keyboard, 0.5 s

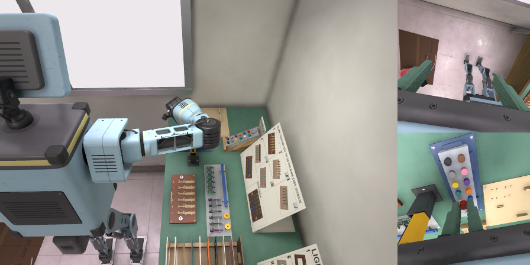R -56 1038 848, 25 97 1, -3 0 100, 13. L -802 672 901, 0 100 0, 100 0 2, 110. Base. Camera 1146, 0 77 64, 100 0 0

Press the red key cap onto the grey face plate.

R> d55 f32 w12 x13
